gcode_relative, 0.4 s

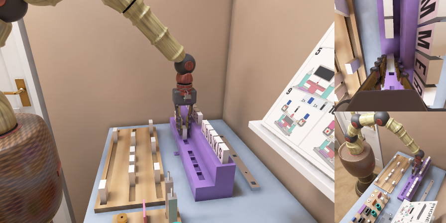R 702 25 895, -1 0 -100, 98 -18 -1, 22. Base. Camera 395 -714 1303, 28 88 -38, 95 -31 -2

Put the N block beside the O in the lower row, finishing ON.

G91 G1 X-7.1 Y3.5 Z60.5 A0.0 B0.0 C0.0 S31.2
